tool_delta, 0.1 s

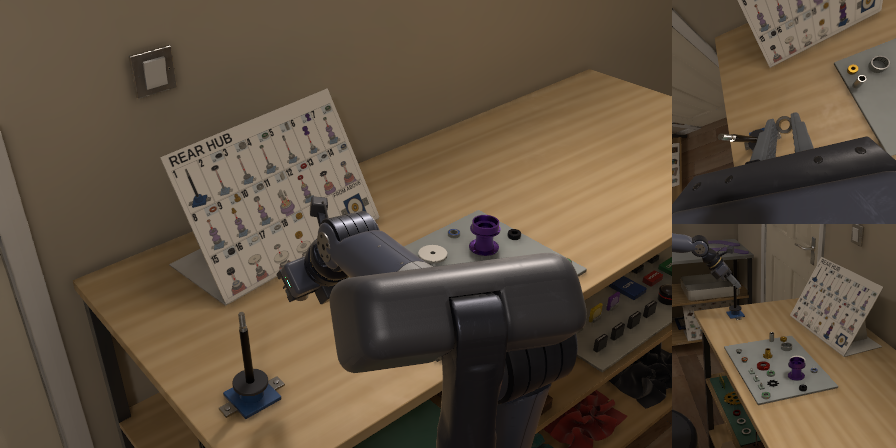R -83 751 984, -35 76 55, 84 0 54, 22. Base. Camera 938, -2 54 84, 100 4 0

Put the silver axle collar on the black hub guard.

R518453490506500493478 B500500500
